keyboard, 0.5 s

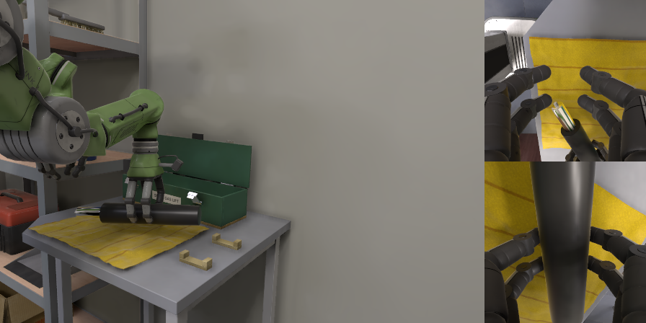R -219 264 747, 4 100 -7, -8 -7 -99, 41, tips 19 -29 146, 18 29 146, -18 29 146, -18 -29 146. L -459 186 821, 0 100 0, 53 0 85, 30, tips 18 23 147, 18 -23 146, -18 -23 146, -18 23 147. Base. Camera 332, 1 16 99, 100 -5 0

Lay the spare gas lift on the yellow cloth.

R> a51 f21 w32 i4 e22 j1 x15 L> x1
